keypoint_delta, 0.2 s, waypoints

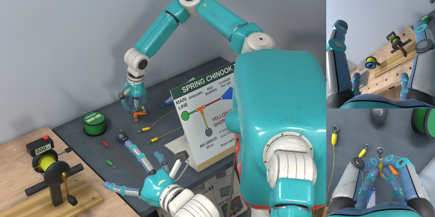R -142 1160 1668, -12 99 4, -26 -7 96, 8, tips 0 -10 123, 11 0 123, 0 12 123, -12 0 122. L -88 827 941, -64 7 76, 76 -5 64, 126, tips 0 73 123, 73 0 123, 0 -73 123, -73 0 123. Base. Camera 1258, -1 57 82, 100 3 0

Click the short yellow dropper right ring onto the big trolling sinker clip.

R483522476521500499530503485t500512493i481500488m500481489r519500490 L499500500 B500500500
